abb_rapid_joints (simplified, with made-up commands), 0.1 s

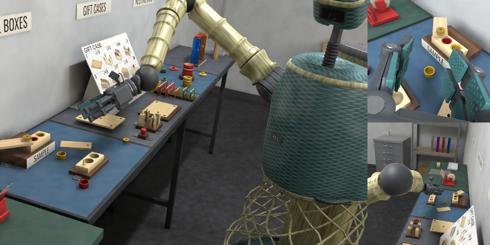R joints 136 42 36 120 24 40 126, 836 -182 955, 89 18 -42, 7 -96 -26, 50. Torso joints 470. Base. Camera 1142 1047 1485, -43 -81 -39, -90 42 14
MoveAbsJ [136.3,41.6,35.6,120.3,24.3,39.8,126.1], v10, fine, tool0;
g_MoveTo 50.3;
Set_torso [469.7];
Set_base [0.0,0.0,0.0];

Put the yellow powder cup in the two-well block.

MoveAbsJ [137.5,31.8,33.5,116.1,39.2,44.3,124.8], v400, fine, tool0;
g_MoveTo 49.8;
Set_base [0.2,0.0,0.0];
